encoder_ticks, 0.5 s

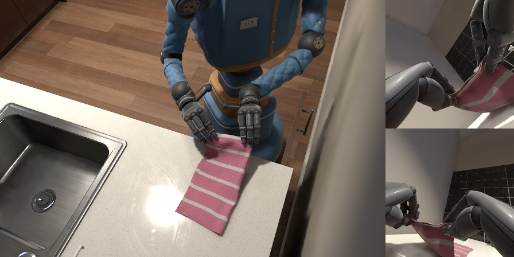R joints -12 11 19 128 45 -12 -5, 488 -356 991, 91 18 -38, 41 -31 86, 0, tips 16 35 125, 24 48 124, 6 49 126, -13 48 120. L joints 55 -17 -86 62 -71 -57 106, 549 -271 991, 87 -40 -28, -22 19 -96, 0, tips 16 -36 125, 24 -50 125, 6 -51 125, -13 -48 121. Torso joints 343. Camera 990 -549 1817, -55 15 -82, 38 92 -8
1908,2175,2264,3507,2560,1913,1994,0,16,35,125,24,48,124,6,49,126,-13,48,120,2670,1853,1073,2750,1242,1403,3254,0,16,-36,125,24,-50,125,6,-51,125,-13,-48,121,343

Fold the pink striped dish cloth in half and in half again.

2108,2290,2352,3580,2577,1505,2233,0,18,51,120,23,42,122,6,44,123,-13,47,120,2816,1852,1063,2897,1494,1242,3053,0,18,-52,120,23,-41,121,6,-48,123,-13,-47,120,342
